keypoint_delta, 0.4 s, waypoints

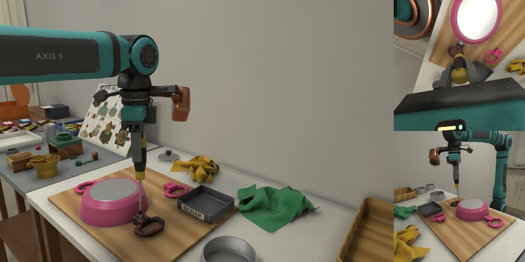R -134 236 592, 0 100 0, -5 0 100, 31. Camera 440, 1 29 96, 100 -2 0

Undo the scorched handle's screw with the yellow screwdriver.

R499502500534501532467500471
